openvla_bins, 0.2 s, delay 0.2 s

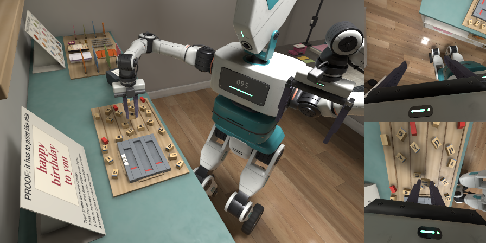R -228 -31 1115, -4 77 63, 95 -17 27, 29. L 346 16 708, -5 77 63, -76 -43 48, 128. Base. Camera 779, 5 -77 -63

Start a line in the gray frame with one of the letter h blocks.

130 153 98 128 124 125 0 128 128 128 128 128 128 255 128 128 128
